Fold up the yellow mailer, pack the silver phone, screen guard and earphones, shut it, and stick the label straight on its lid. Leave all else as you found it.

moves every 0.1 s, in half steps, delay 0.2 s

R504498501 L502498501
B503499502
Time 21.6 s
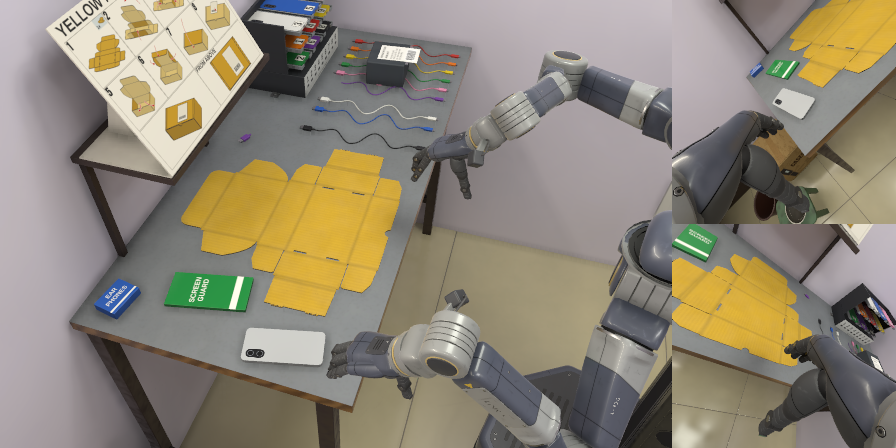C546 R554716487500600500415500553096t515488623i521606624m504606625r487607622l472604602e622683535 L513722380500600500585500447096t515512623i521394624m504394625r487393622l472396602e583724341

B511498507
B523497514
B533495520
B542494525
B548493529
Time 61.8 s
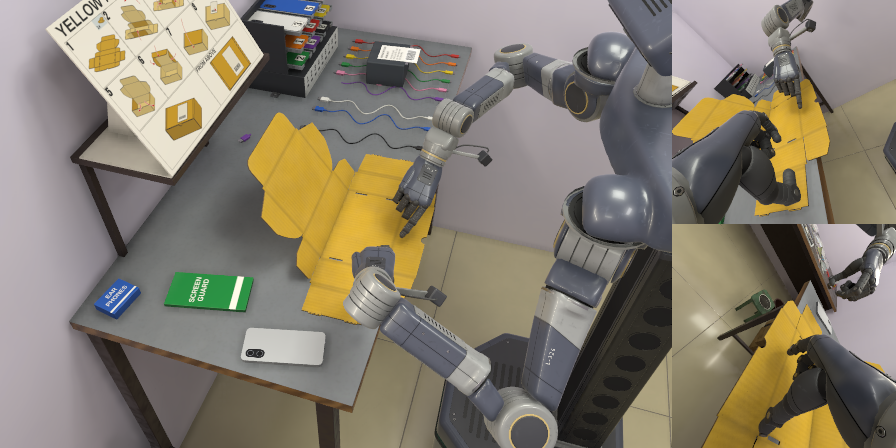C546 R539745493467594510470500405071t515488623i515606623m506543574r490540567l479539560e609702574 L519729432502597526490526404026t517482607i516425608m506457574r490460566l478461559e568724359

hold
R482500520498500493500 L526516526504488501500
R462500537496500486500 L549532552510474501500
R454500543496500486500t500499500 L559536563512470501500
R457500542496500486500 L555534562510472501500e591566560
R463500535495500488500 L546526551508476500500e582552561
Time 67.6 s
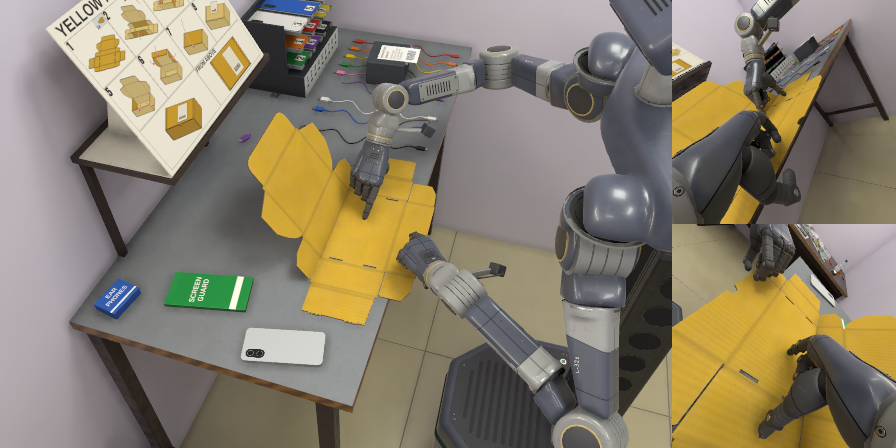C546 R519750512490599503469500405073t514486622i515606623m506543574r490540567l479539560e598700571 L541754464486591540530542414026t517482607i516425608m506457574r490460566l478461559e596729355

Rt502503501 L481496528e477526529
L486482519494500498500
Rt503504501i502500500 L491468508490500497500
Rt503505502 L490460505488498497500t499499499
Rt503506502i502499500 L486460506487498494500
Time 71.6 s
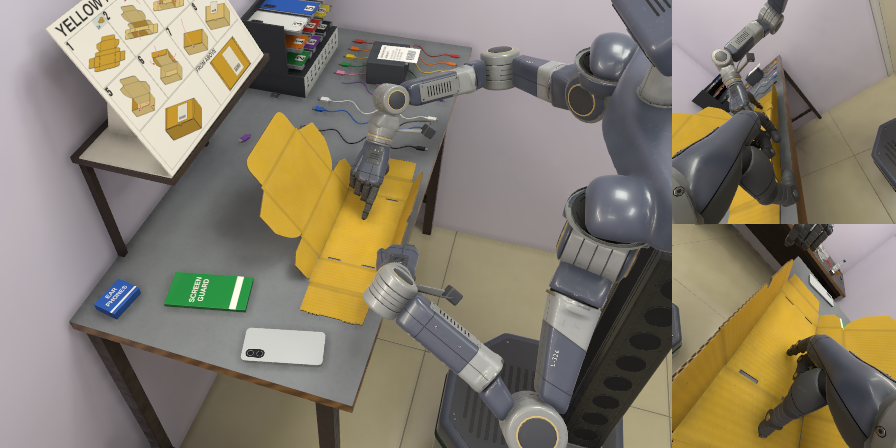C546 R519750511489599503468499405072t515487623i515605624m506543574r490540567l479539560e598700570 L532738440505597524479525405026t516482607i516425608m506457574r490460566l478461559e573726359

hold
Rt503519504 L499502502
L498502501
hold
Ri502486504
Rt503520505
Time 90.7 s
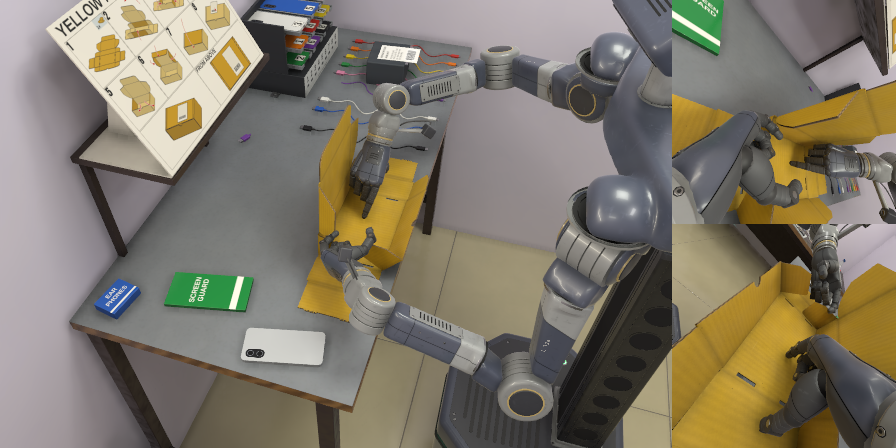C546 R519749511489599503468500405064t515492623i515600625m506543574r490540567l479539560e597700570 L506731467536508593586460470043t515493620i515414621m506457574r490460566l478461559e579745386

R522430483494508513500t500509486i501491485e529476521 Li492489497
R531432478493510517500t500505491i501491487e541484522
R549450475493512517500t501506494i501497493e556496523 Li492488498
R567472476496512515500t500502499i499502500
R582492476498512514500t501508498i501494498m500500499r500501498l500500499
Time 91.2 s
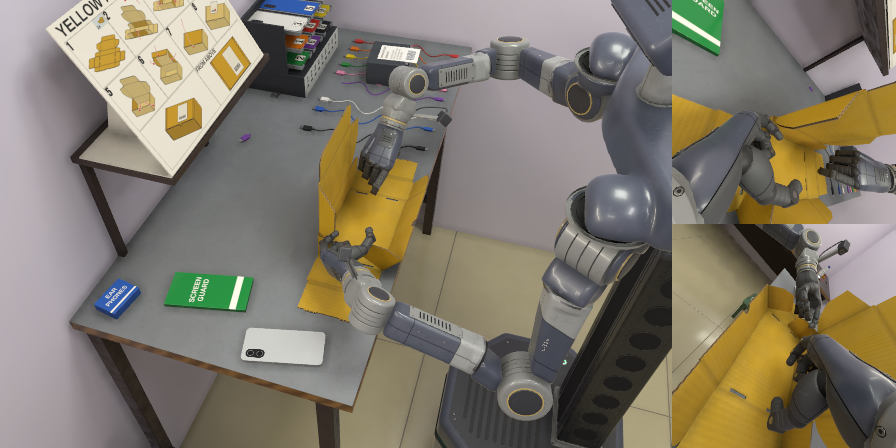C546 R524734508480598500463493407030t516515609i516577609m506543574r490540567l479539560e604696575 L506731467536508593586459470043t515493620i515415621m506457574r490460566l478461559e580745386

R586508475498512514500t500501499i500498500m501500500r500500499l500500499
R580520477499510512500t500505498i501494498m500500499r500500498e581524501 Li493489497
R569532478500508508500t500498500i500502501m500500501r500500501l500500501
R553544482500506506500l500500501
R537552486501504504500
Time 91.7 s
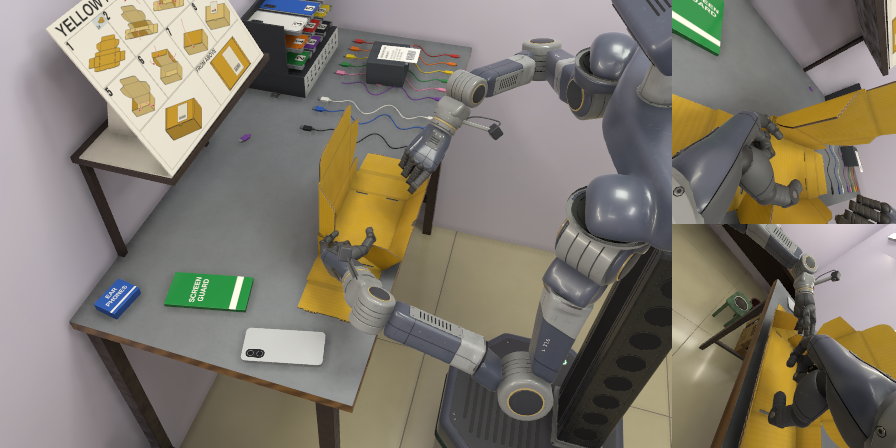C546 R545732502466594501454485412023t516520606i516574607m506543574r490540566l479539559e626700578 L506731467536508593586459470043t515493620i514413621m506457574r490460566l478461559e580745386

R519550493501504502500
R499540498
R480526505500500500500
R470516510500500500500
R469502512
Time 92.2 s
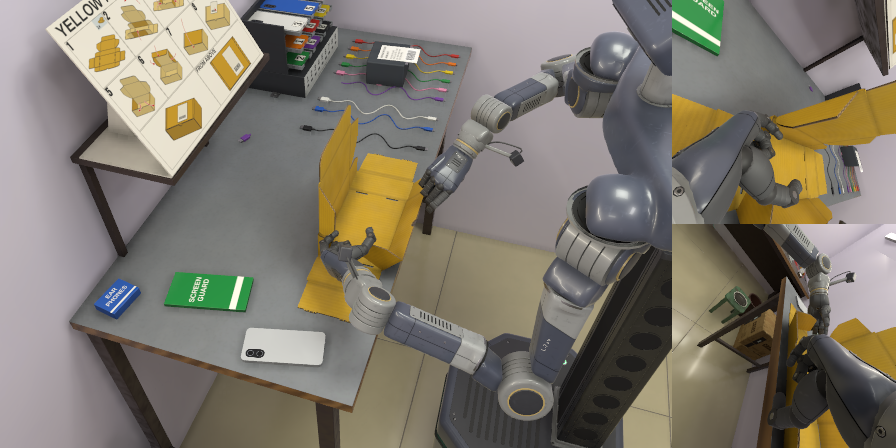C546 R553744499462593503451483414025t516519607i517575608m506543574r490540567l479539560e638709574 L506731467536508593586459470043t515493620i515413621m506457574r490460566l478461559e580744386

R470490510
R469488512
R468490511 Li493489497
R468490511i499500499
R472492511 L498520499497500495500
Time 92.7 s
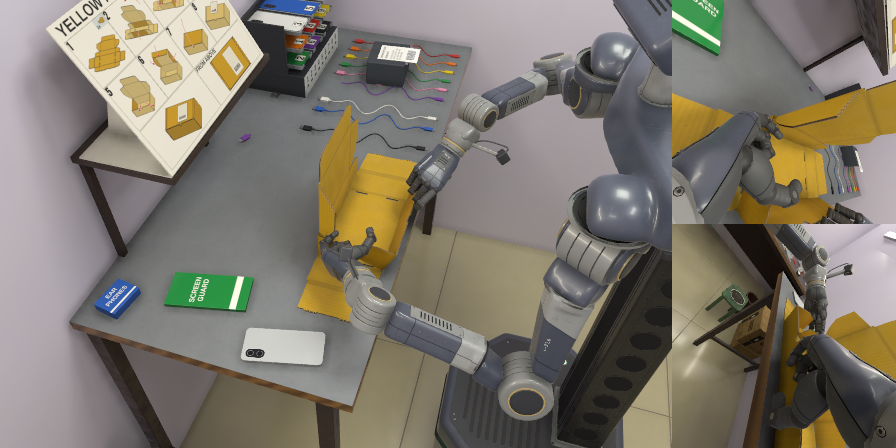C546 R546744501462592503452482414026t516519607i517575608m506543574r490540567l479539560e633708575 L506731467536508593586460470044t515493620i515413621m506457574r490460566l478461559e580744386

R482494505 L498526499504500509500i493489497
L499532498509502526500
L499534498510502530500
L496534499509500528500i494488498
L496532501508500521500
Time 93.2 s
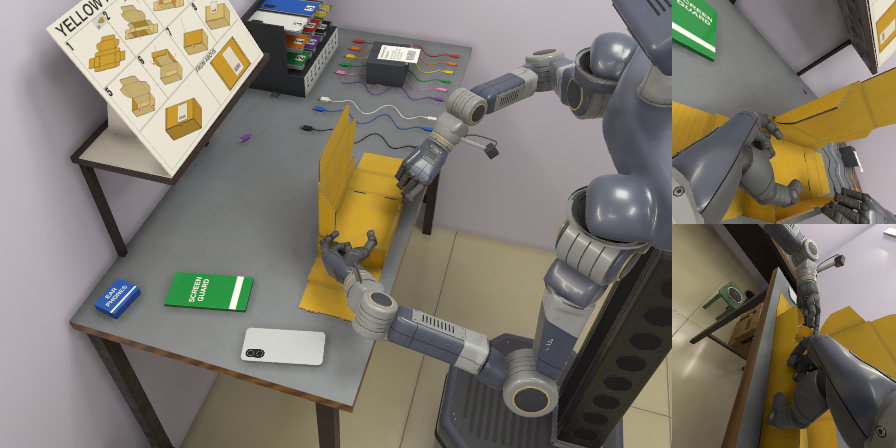C546 R540742503462592503451483414025t516519607i516575607m506543574r490540567l479539560e628706576 L507732467536508593591472468043t515493620i515414621m506457574r490460566l478461559e583746389

L494532500508500517500
L494530500505500512500
R500502500i500500501 L494530498504500509500
R509502498 L494528498
R518502497499498498500 L494526500499500498500t492503501i493493498
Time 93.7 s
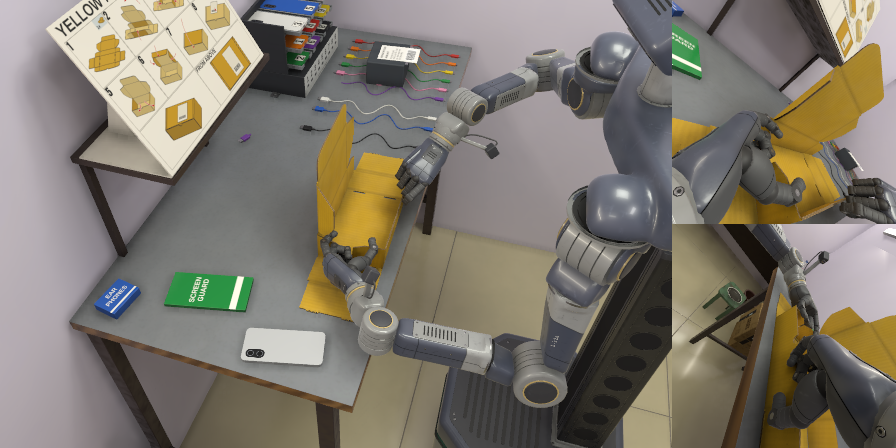C546 R541741503462592503451483414025t516519607i516575607m506543574r490540567l479539560e628706576 L507736467533509594594499467044t521493620i515411621m506457574r490460566l478461559e588748393

R522504509497496495500 Lt487503501i493494498
R526506524495494490500 L496524499t485504500
R526508539491490487500 Lt484503500i493496498
R525510551490488485500 Lt482504499i492496498
R526510555490486483500 Lt481505499i492497498
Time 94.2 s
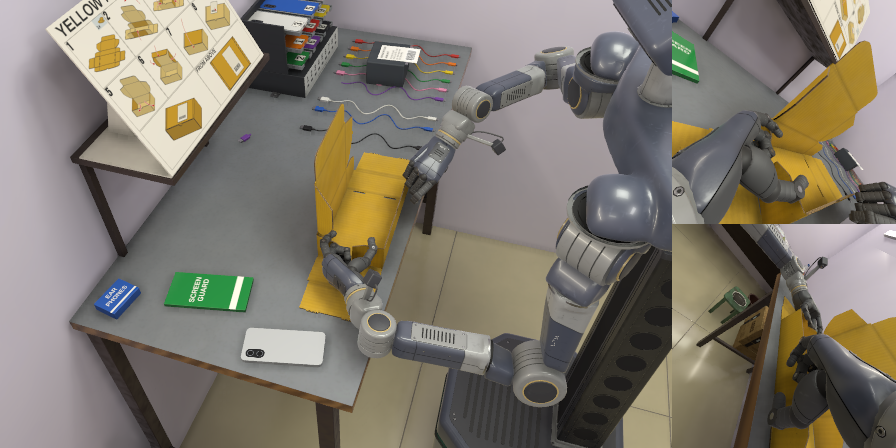C546 R546742506465594500453482414025t516519607i516575608m506543574r490540567l479539560e634704577 L507736467533509594594503466044t524492620i516409621m506457574r490460566l478461559e588748394

R526510555490486483500e526496497 Lt480505499i492497498
R526512555489486482500e520498497 Lt480506498i493498498
R523510550490486483500e511498499 L496526499t482506498m500499501
R513506529495492490500e502498501 Lt482507498
Lt481507498i493497498
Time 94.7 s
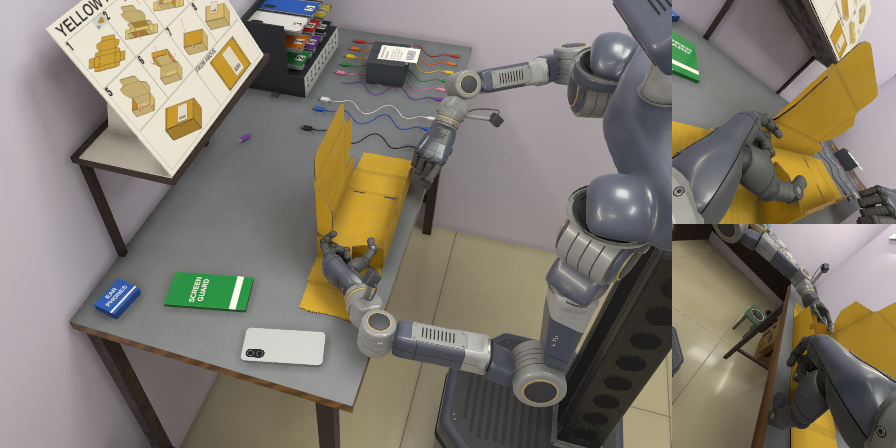C546 R555745521481597487461480410025t516519607i516575608m506543574r490540567l479539560e644702576 L507736467533509594594502466042t522491620i515411621m506457574r490460566l478461559e588748393

R498500499501500498500
Li493497499
hold
Lt481505498
hold
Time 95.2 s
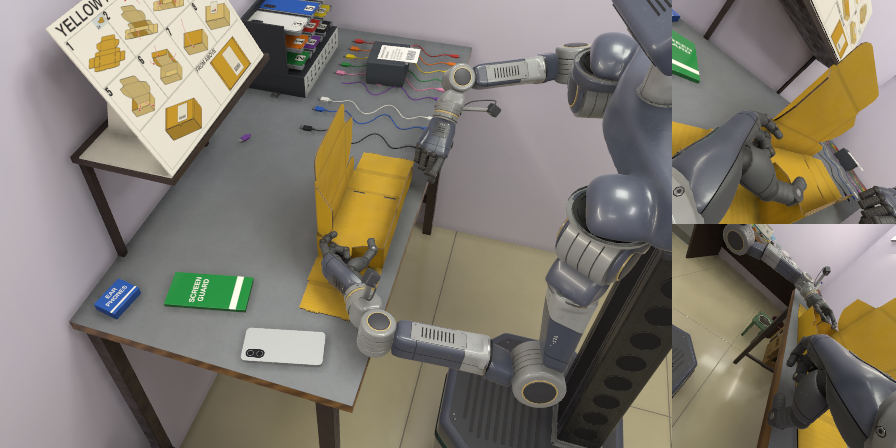C546 R557746524486598483464479409025t516519607i516575608m506543574r490540567l479539560e644702576 L506736467534509594594502466044t522493620i515413620m506456574r490460566l478461559e588748393

R495502496 Lt480505497
R493502496 Lt480507497i493496499m500501500
Lt480507497
Lt480508497
hold
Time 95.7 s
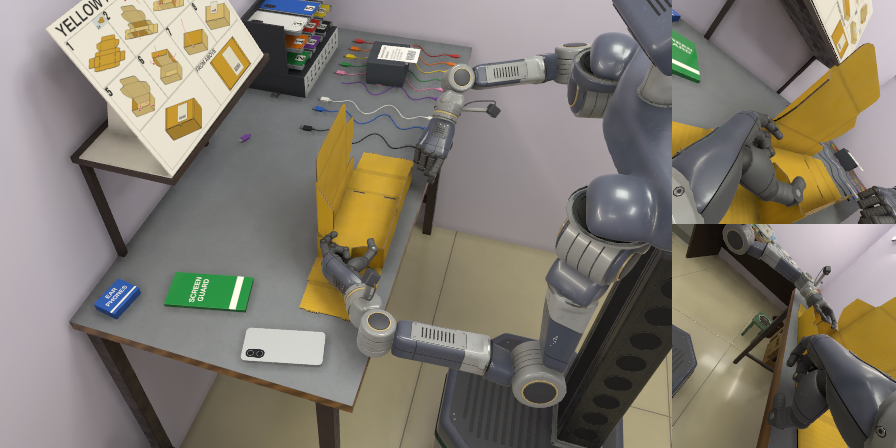C546 R557746524486598483464479409025t516519607i516575608m506543574r490540567l479539560e644702576 L506736467533509594594502466043t521492619i515413621m506456575r490460566l478461559e588748393

hold
Lt480506497
Li494495498
R493504504499496498500 Lt488499497i498501493
R481512524498490493500 Lt493493498i500503500
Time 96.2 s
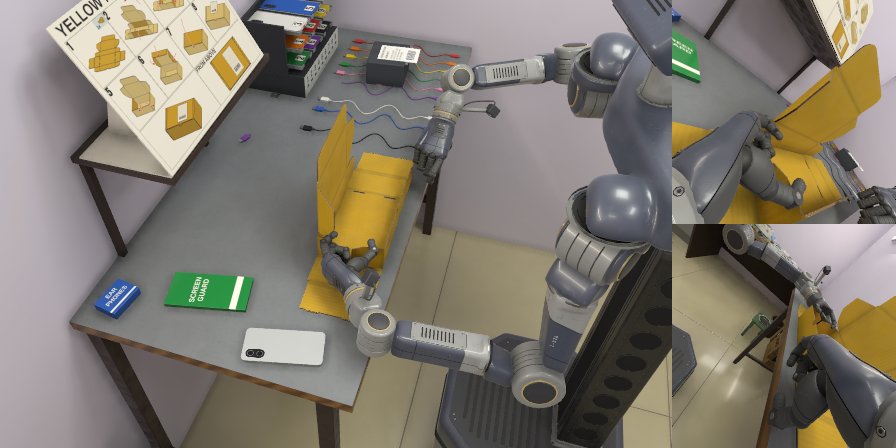C546 R556746524486598484464479409025t516519607i516575608m506543574r490540567l479539560e644702576 L506736467533509594594501466044t521494618i514414621m506457574r490460566l478461559e588748393

R469518537497486489500 Lt495487497i501509500m500500497r500499498l501500498
R461514533496490491500 Lt495486495i500512499r500500497
R458506521499496496500 Lm500500497l501499497
R459504513e455490504 Li498508497m500500497r500500497
R456502508r499500499 Lt494498500i498502500m500500497r500500497l501500498
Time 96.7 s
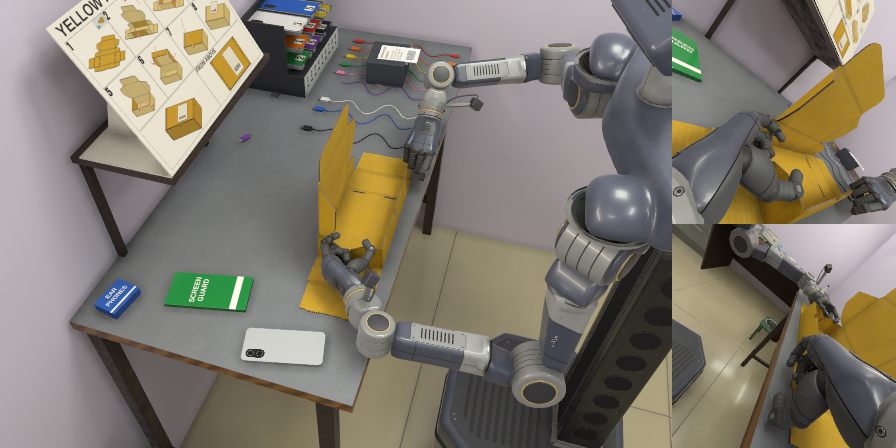C546 R551749530493598480470479407025t516519607i516575608m506543574r490540567l479539560e634703577 L506737467533509594594502466028t523482614i518422620m506457572r490460564l479461558e588748393

R454502501502500499500 Lt493501501i498499500m500500497r500500497l500500498
R454502493504500499500 Lt493504501i498499496m500500497r500500497l500500498
R456500487509500498500 Lt492505501i497497496m500500497l500500498
R458500479509500496500 Lt492506501i497495497m500500497r500499497l500499498
R463500470511500497500e453480497 Lt492507501i497494500m500499498
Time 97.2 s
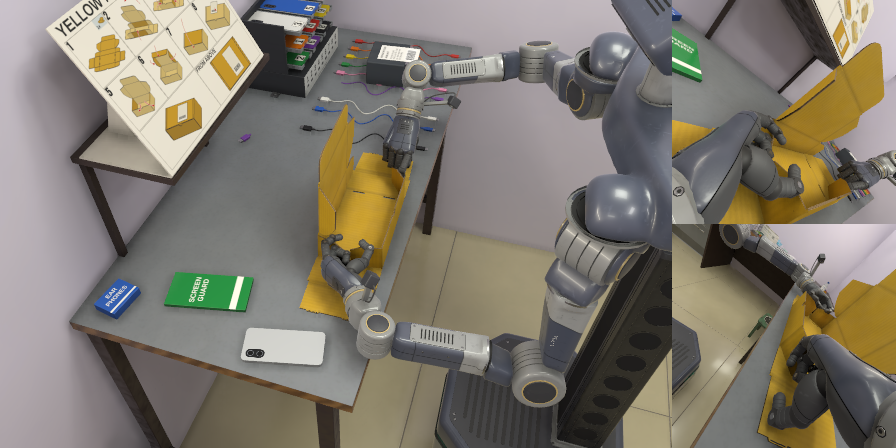C546 R539749532494598482470481407025t516519607i516575608m506543574r490540566l478539560e621701577 L506737467533509594594502466021t524478612i519427617m506457568r490460560l479460555e588748393

R469498462513500498500i500500499e455474497 Lt492507501i497493500r499498499
R479494456513500498500e459474497 Lt492508501m500499501r499499501l500500501
R488494455514500496500r501500500e466476496 Li496493500m500500503r500500503l500501502
R499496454512502495500i500501500e474480497 Lt492507501m500501504r500501504l500501503
R506498458509502496500e482480499 Li496493500m500501504l501501503
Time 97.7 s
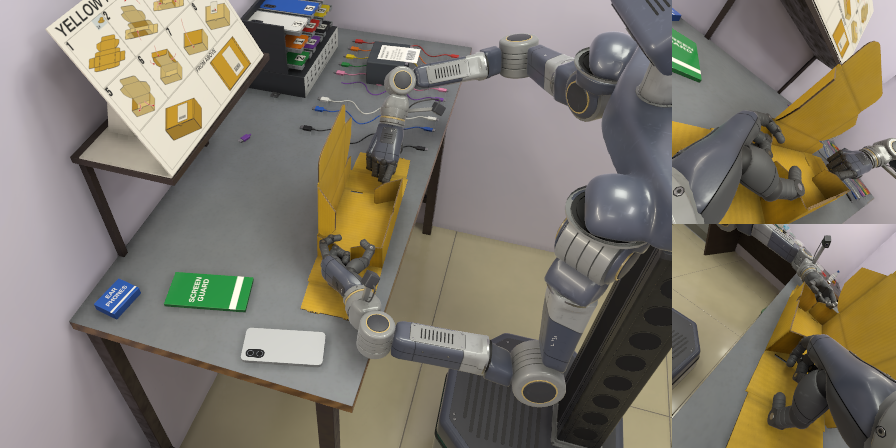C546 R530749524497600492470491405025t516519607i517574607m506543574r490540566l478539560e609695577 L506737467533509594594502466026t523481613i519425614m506456565r490458558l478459553e588748393

R511498464507500498500 Lm500500504r500500503
R515498469i500501500 Ll501500502
R517500472 Lm500500503r500500502
R517502478 Lt492504500m500500502
R510500488 Ll500500501
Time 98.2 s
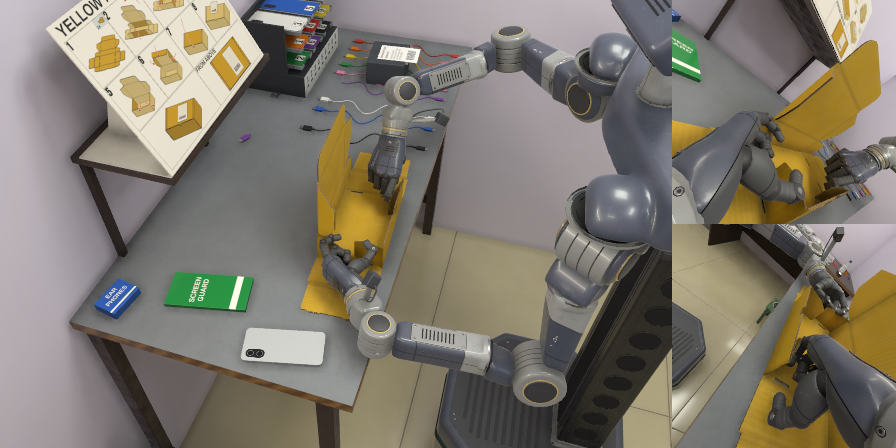C546 R532748514500600500469500405025t516519607i516575607m506543574r491540566l479539560e604691576 L506737467533509594594503466030t523485614i519423614m506457570r490459563l479460557e589749394

R498498499i500501501 Lr500500501
R485492514495498503500 Lm500500501
R476482524493498504500
R478472527491500504500
R483462524489500503500i500499500e505492504
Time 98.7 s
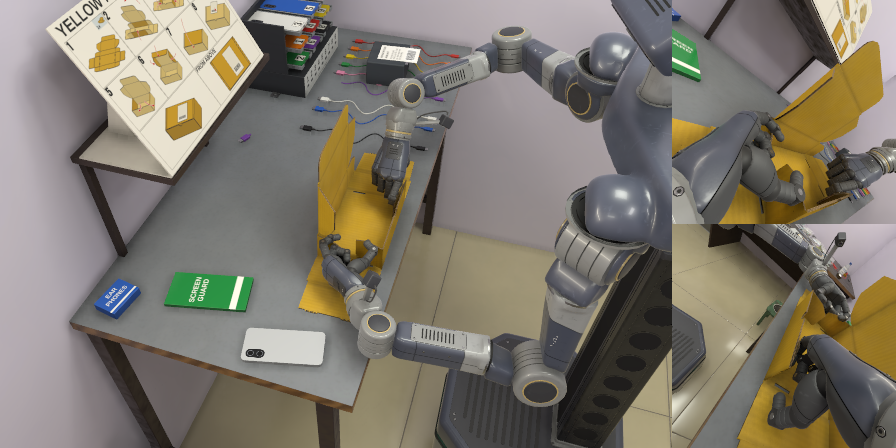C546 R533747513499600498469498405026t516519607i516576608m506543574r491540566l479539560e605692576 L506737467533509594594503466032t523486613i519422614m506457572r490459564l479460558e588749394

R489454522491500504500
R495454526491500504500 Lm500499501
R500466542493502504500
R504480559494504505500
R503496574496506505500e535506508
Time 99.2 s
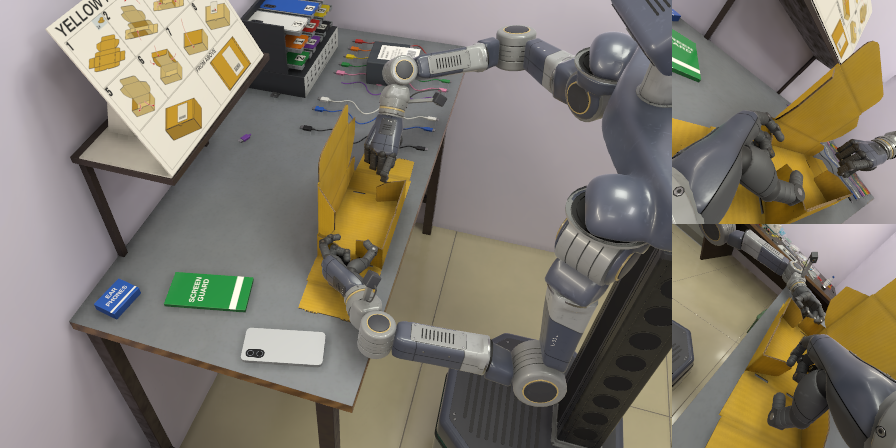C546 R529736520496599488470488405026t516519607i516576608m506543574r491540566l479539560e607691577 L506737467533509594594503466031t523486613i519422614m506457572r490459564l479460558e588748394

R499510581499508504500e529504506
R487520580499510504500e514506502
R474526574501510502500
R462528566503512503500
R453528555503514503500
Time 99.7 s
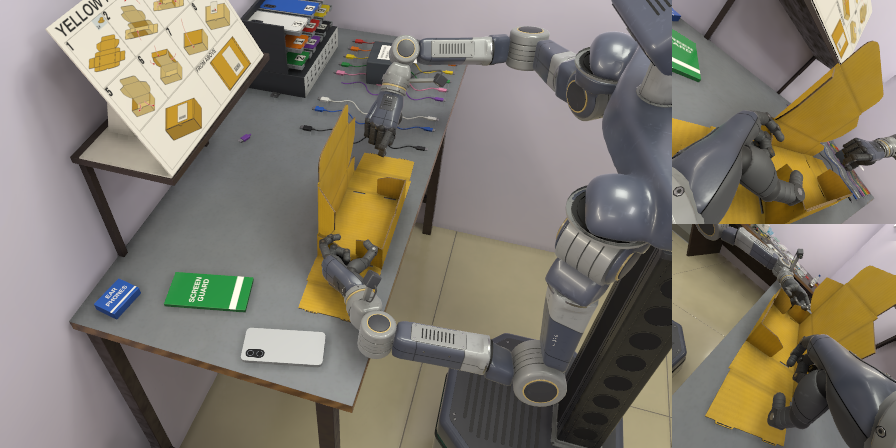C546 R528736540490598485464483408026t516519607i516576608m506543574r491540566l479539560e615693579 L506737467533509594594503466032t523486613i519422614m506456572r490459564l479460558e588748394

R446524543505512506500
R440518528506510508500e460498488
R436512521505510510500e458498486
R441510508503508511500e465504486
R462514481
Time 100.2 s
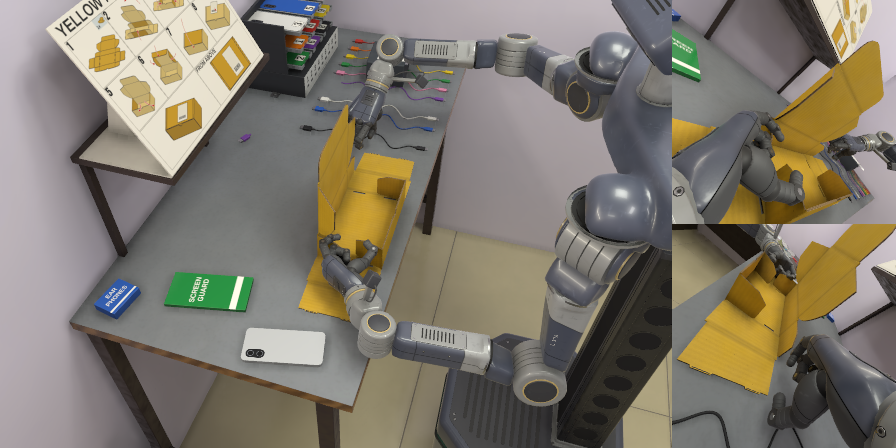C546 R515743554485598490455484412026t516519607i516576608m506543574r491540566l479539560e606695576 L506737467533509594594503467032t523486613i519422614m506456572r490459564l479460558e589748394

R483514458
R490514449
R497512453
R518510468501500502500
R537508481503500505500e546508515
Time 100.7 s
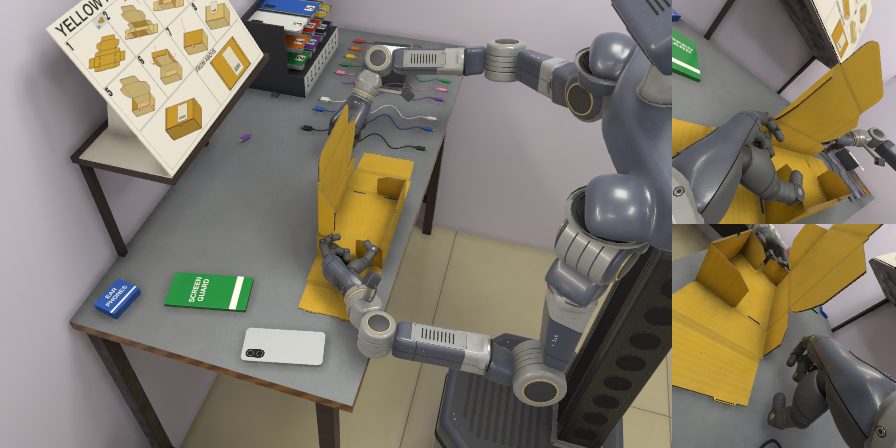C546 R505747549479597491453482413026t516519607i516576608m506543574r491540566l479539560e601697573 L506737467533509594594503466032t523486613i519422614m506456572r490459564l479460558e589748394

R542506483503500503500e547504516
R540504478503500503500e542504512
R537506471508502502500
R535506464512506501500i500499499
R531500459521514500500
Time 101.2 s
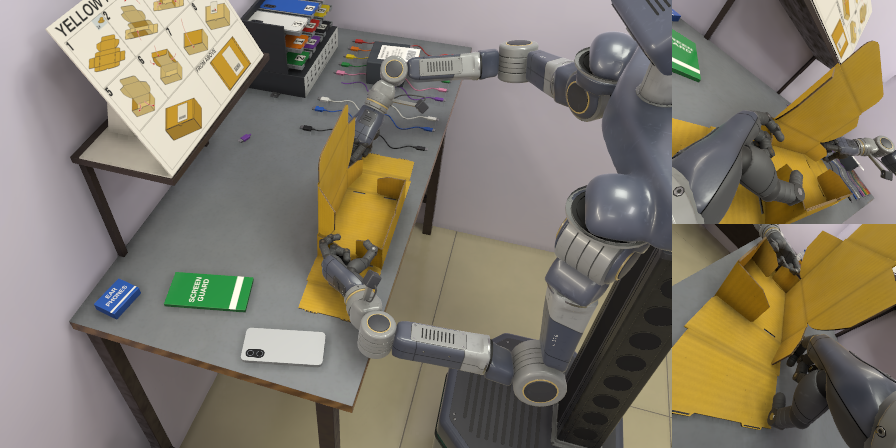C546 R513748542476597494453483413026t516519607i516576608m506543574r491540566l479539560e611699576 L506737467533509594594503466032t523486613i519422614m506456572r490459564l479460558e589748394

R527496456527524500500
R522496452525530499500
R515496448521534498500i500501500e470456502
R505494445520536497500e451482490
R499492448517540499500
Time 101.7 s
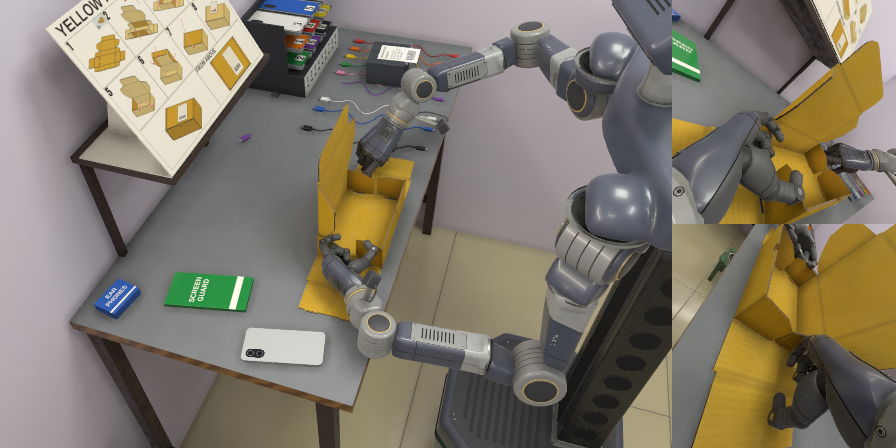C546 R522749533478596517439499421025t516519607i516574607m506543574r491540566l479539560e615688580 L506737467533509594594503466032t523486613i519422614m506456572r490459564l479460558e588748394

R489492451515542498500
R484494456512542495500
R478494460508538494500
R476496468506534493500i500501501
R475496472506530495500
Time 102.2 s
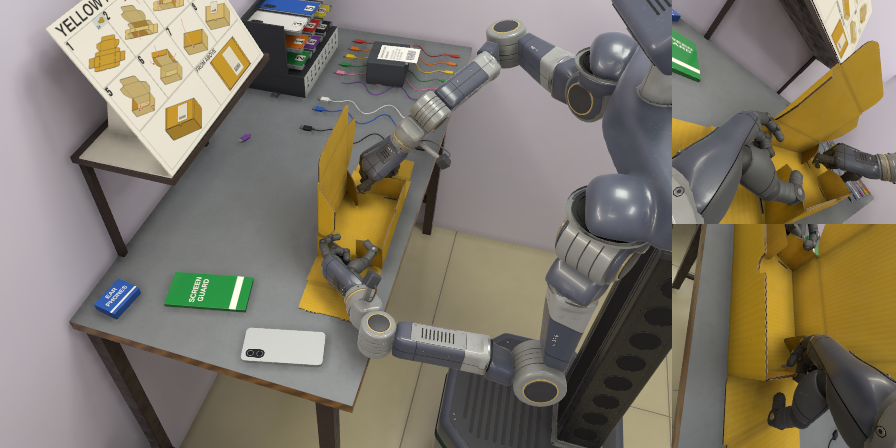C546 R522747520491592537415512449025t516519607i516575607m506543574r491540566l479539560e598687574 L506737467533509594594503466032t523486613i519422614m506456572r490459564l479460558e588748394

R476496476503524497500e448492464
R485498487501514496500
R497498497
R516492509498496499500
R531482515494488500500
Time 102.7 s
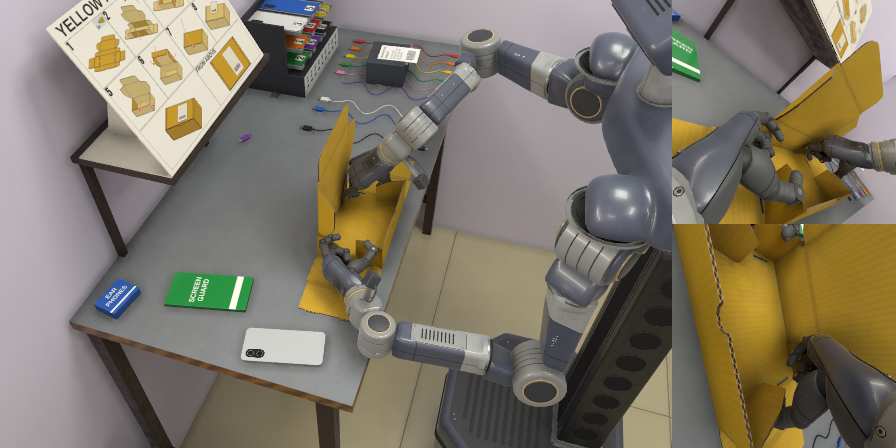C546 R517746513504591541406517472026t516518607i516575608m506543574r491540566l479539560e583687565 L506737467533509594594503466032t523486613i519422614m506456573r490459564l479460558e588748394

R532470518490482499500i500501499
R525462520489480501500
R519456522487478502500i500500499
R516454525483474501500i500499500
R515462536480468498500
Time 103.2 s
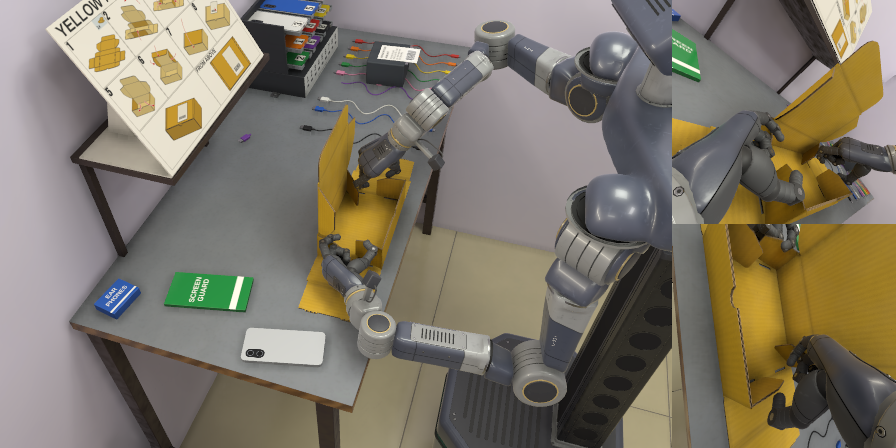C546 R523740517499594535409514460026t516518607i517576607m506543574r491540566l479539560e594685572 L506737467533509594594503466032t523486613i519422614m506456572r490459564l479460558e588748394

R514470546478464498500
R514478552476462497500
R515486556476460495500
R512494558477458493500e529530500
R509500557479456494500e506526495
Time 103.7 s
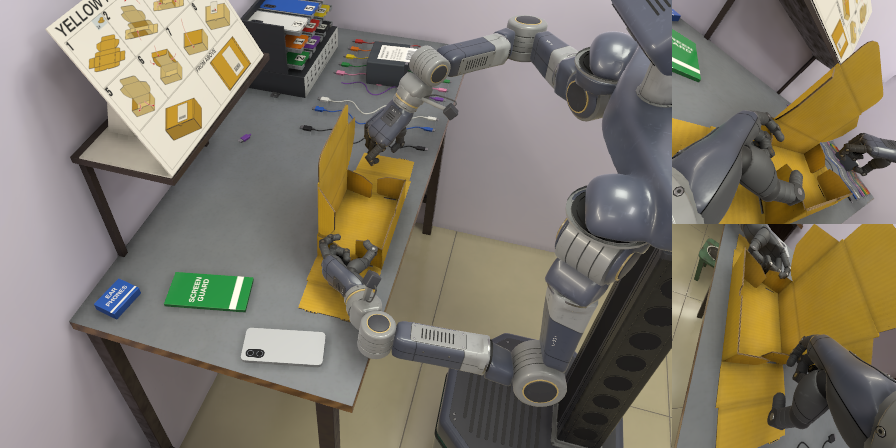C546 R527730527492599515426504433026t516518607i517575607m506543574r491540566l479539560e613687580 L506737467533509594594503466032t523486613i519422614m506456572r490459564l479460558e588748394

R505508554482456497500e490524493
R504520549484460497500e480522490
R503538538488470499500e482526489
R503552526492480500500e486526490
R500536513496490501500
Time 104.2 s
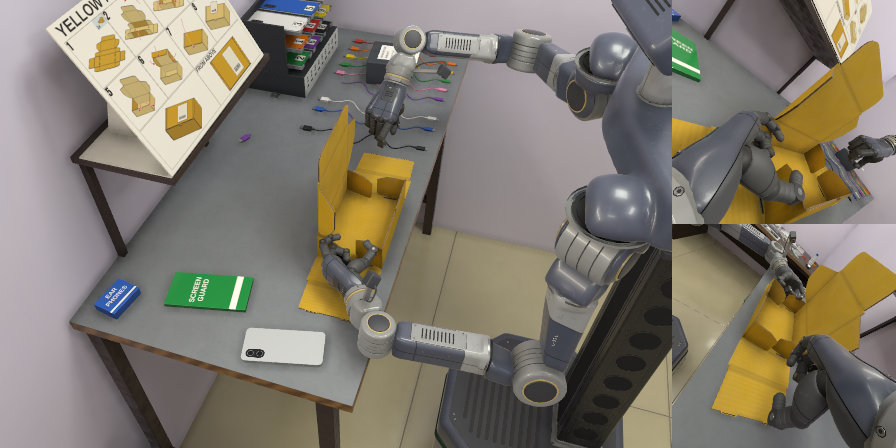C546 R530731542495600493458491410026t516518607i517575607m506543574r491540566l479539560e615695578 L506737467533509594594503466032t523486613i519422614m506456572r490459564l479460558e588748394

hold
R499500498
hold
R500506500500498500500
R500534506498496499500
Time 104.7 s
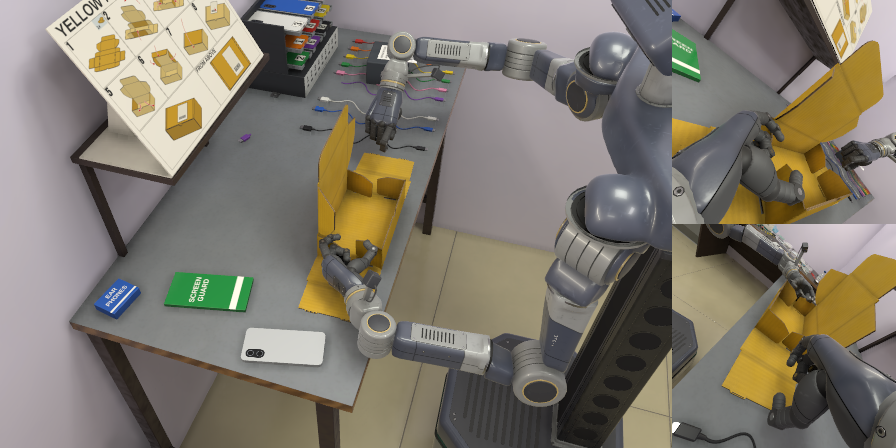C546 R530738546495599487466486407026t516518607i517575607m506543574r491540566l479539560e614699577 L506737467533509594594503466032t523486613i519422614m506456572r490459564l479460558e588749394

R499558510496494501500
R500544506498494501500
R500516500
R501500498500500500500
hold
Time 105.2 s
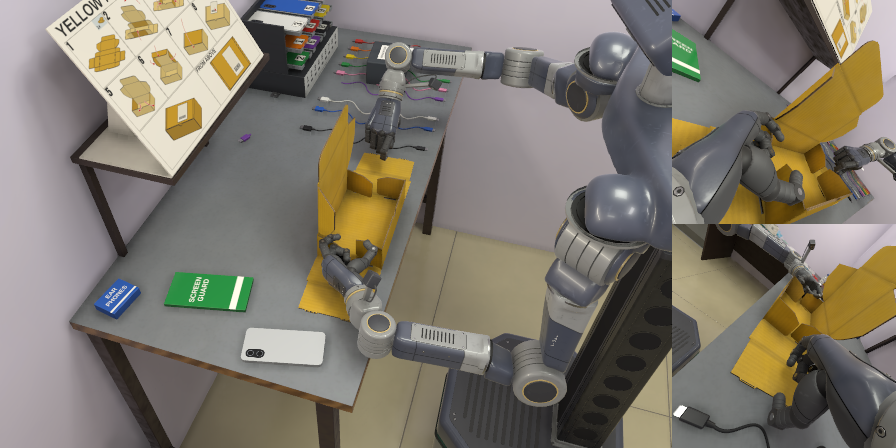C546 R531747548495599485470484406026t516518607i517575607m506543574r491540566l479539560e613703575 L506737467533509594594503466032t523486613i519422614m506456572r490459564l479460558e588749394

hold
R498500499
R514494489503504505500e527500506
R542482471504510514500e576512510
R561476455505514520500e603524503
R563476448505516520500
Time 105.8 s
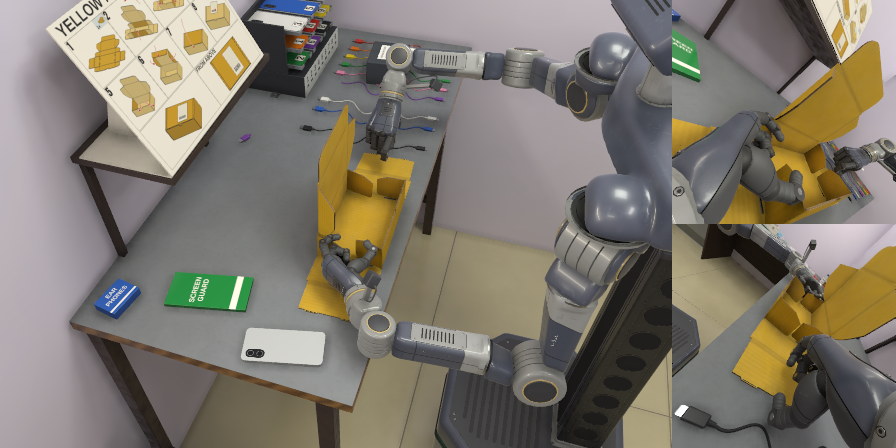C546 R532747547494599486469484406026t516518607i517575607m506543574r491540566l479539560e615703575 L506737467533509594594503466032t522486613i519422614m506456572r490459564l479460558e588748394

R553480440505514518500
R539488430508512517500
R527494422506512514500e547520482
R518498418506510514500e531516486
R506500421504508514500
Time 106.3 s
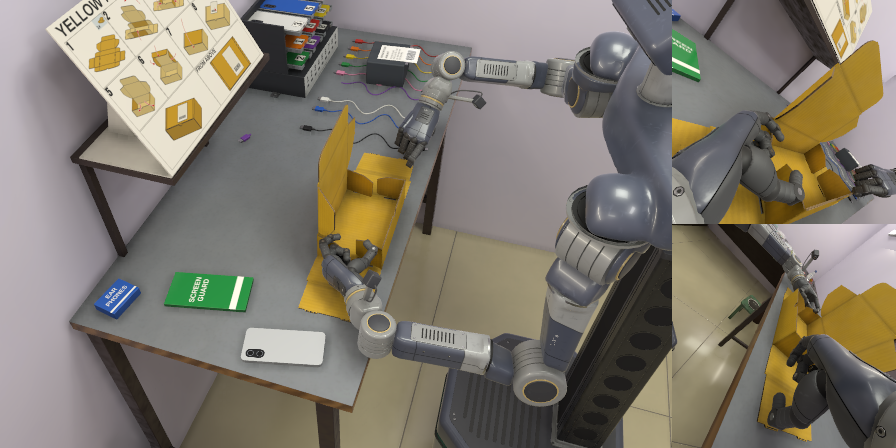C546 R546741533474596494459483410026t516518607i517575607m506543574r491540566l479539560e640711573 L506737467533509594594503466032t522486613i519422614m506456573r490459564l479460558e588748394

R493502429504506509500
R482502441502506507500
R474504453503504505500
R470504468
R469502485501500502500
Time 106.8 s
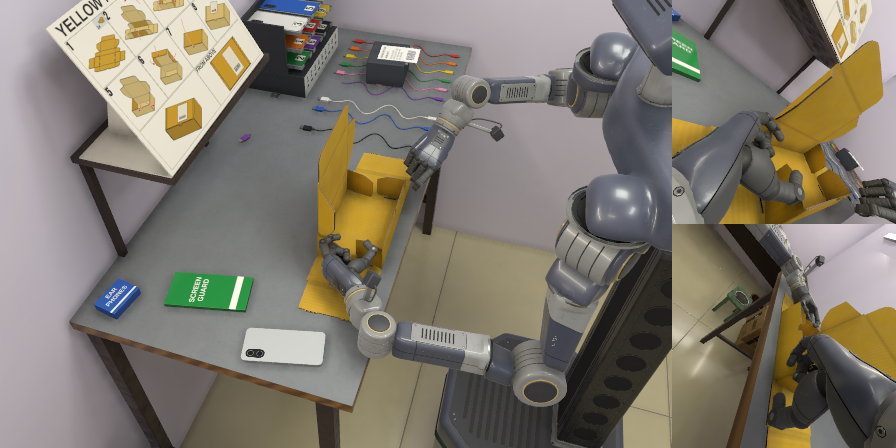C546 R546741513464593500454483413026t516518607i517575607m506543574r491540566l479539560e641715570 L506737467533509594594503466032t522486613i519422614m506456573r490459564l479460558e588748394

R476500497
hold
R496500499
hold
hold
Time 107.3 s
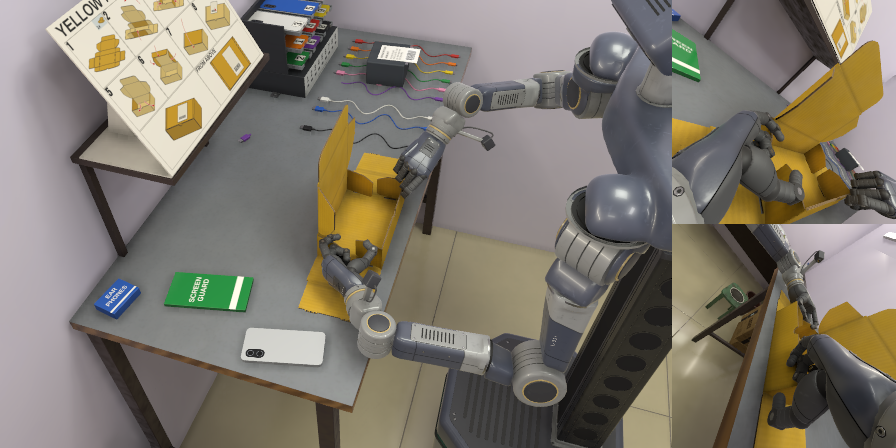C546 R540742509462592502454483413026t516518607i517575607m506543574r491540566l479539560e633716570 L506737467533509594594503466031t522485613i519422614m506456573r490459564l479460558e588748394

L498506499491500474500t493504501i498495501r500500501
L498496499486498456500t496506503i498494503m500500501l500500501
Ri499501501 L499500504492486469500t497506505i497493505
L500508506498476491500t498503504i496493505m500500501r500500501
L503516505502484509500t498501502i496492503m500500501
L501522502503494518500t499500501i495492501
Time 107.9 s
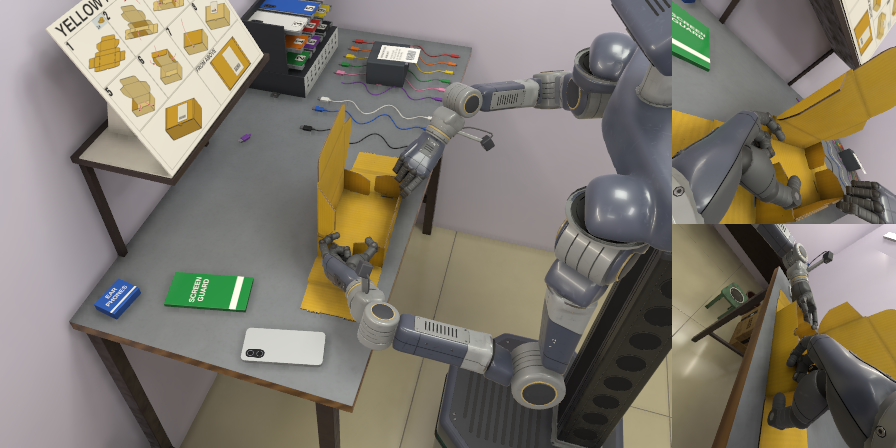C546 R540742509462592502454483413026t516518607i517575607m506543574r491540566l479539560e633716570 L506735468531508595594485471038t517491616i520420618m506456573r490459565l478460559e589748393

L498524499503498518500t497501501i495493500m500501501
R502502499 L496524499504500516500t495501501i494493499
R511502497i500500499 L496522499502500509500t493502501i493493499
R521500500499500498500 Lt490503500i493494498
R528498517499498496500e532488505 L498520499t488504500i494494498
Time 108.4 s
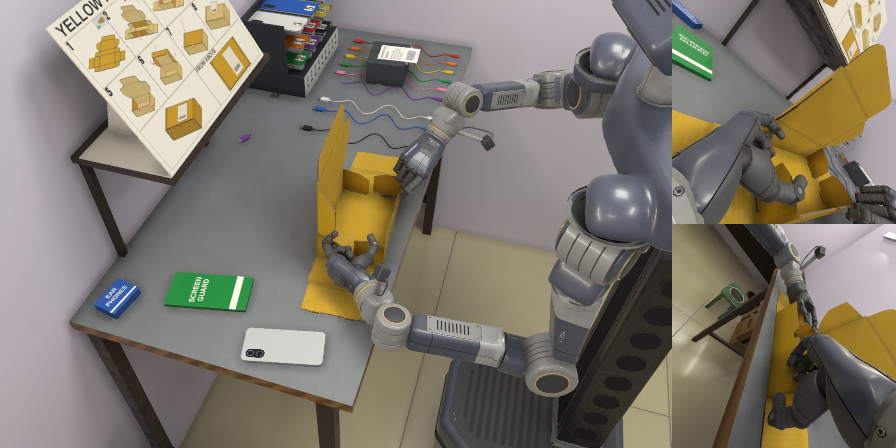C546 R540742509462592502454483413026t516518607i516576608m506543574r491540566l479539560e633716570 L507737468522508597597500478040t525491619i518415621m506457574r490459566l478460559e595750399

R527498535498496493500e537480509 Lt486504500i493494498m500499501
R520498554496494491500 Lt485504499i493494498
R511498568495492488500 Lt484504499i492494498
R498498572494490486500 Lt483504499
R485500575494490484500 Lt482504499i492495498m499500500
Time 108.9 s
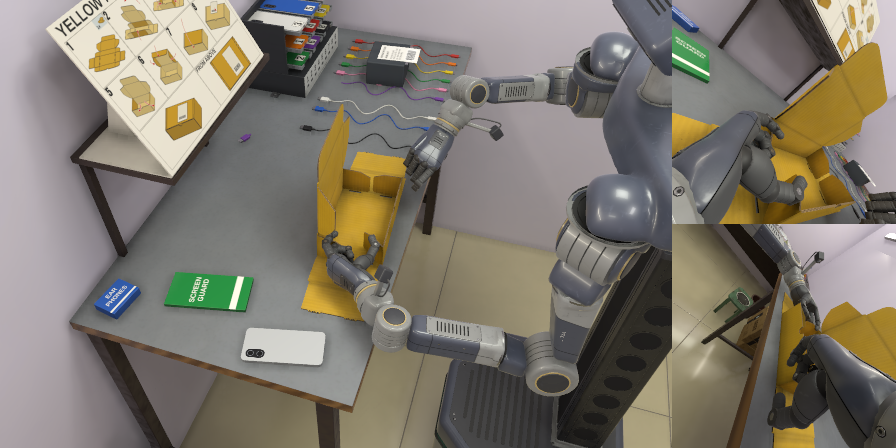C546 R547741517466594499455483412026t516518607i516576607m506543574r491540566l479539560e642713571 L507737469522508597597502478042t523492619i517414621m506457575r490459566l478460559e596750399

R475504572496488484500 Lt482504499i492495498
R468506568496488484500e451472519 Lt482505498i492495498
R458512559496490484500e437472517 Lt482506498
R446518551496490484500e420478510
R437524544495488482500e405478504 Li493494498
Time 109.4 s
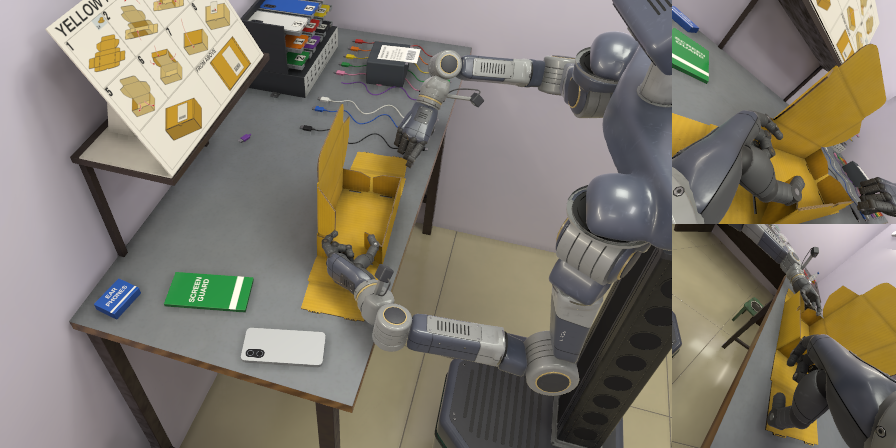C546 R544742537480598491463484409026t516518607i516576607m506543574r491540566l479539560e635708575 L507736469522508597597502478041t519491619i515414620m505456575r490459566l478460559e596750399

R437526536495488482500e404478495
R459516519e439484495 Lt482506497m501500500
Re482494499 Lt482506497
Lt482507497m501500500
R500500500500500500500 Lt482509497i493493498
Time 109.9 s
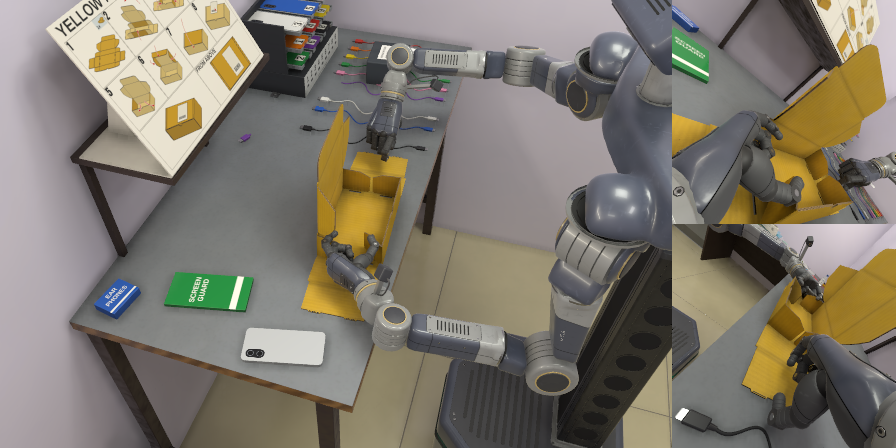C546 R531747547495599485470484406026t516518607i516576607m506543574r491540566l479539560e613702575 L507736469522508597597502478041t519491619i515414620m506457574r490459566l478460559e596750399

hold
Lt482509497
Li494492499
R497502497
R492508498 Lt481508497
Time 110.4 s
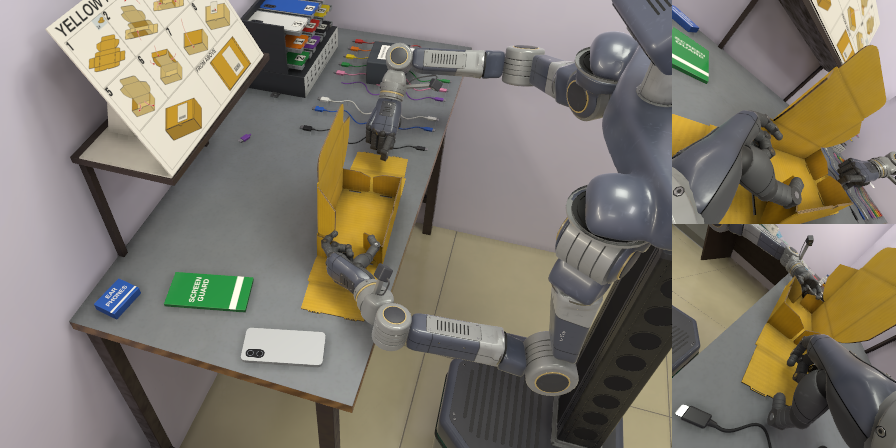C546 R531747548495599485470484406026t516518607i516576607m506543574r491540566l479539560e613702575 L507736469522508597597502478042t518492618i514414620m507457574r490459566l478460559e595750399

R488514499501498498500
R486518498500496500500
R486518498500496500500 Lm499500500
R486518498500496500500
R486518498502496501500 Li495494498
